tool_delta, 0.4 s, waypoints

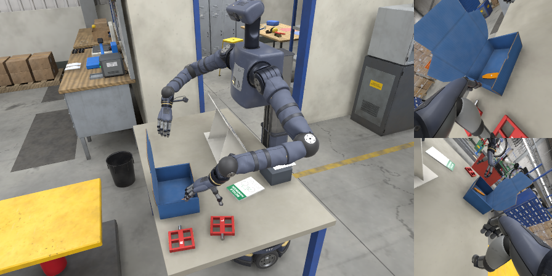R -255 766 1361, -16 98 -10, 7 -9 -99, 52, tips 15 13 124, 21 80 126, 4 80 125, -12 81 121, -28 83 109. L -45 790 842, 0 100 -3, 93 -1 -38, 96, tips 15 21 119, 21 -110 123, 4 -115 121, -13 -115 117, -28 -110 98. Base. Camera 1720, -2 51 86, 100 5 0

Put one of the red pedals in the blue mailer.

R500500500500500500501t500500500i500501500m500500500r499500501l500500500 L483578545503501459500t500500500i500496497m500500500r500500500l499498498 B500500500
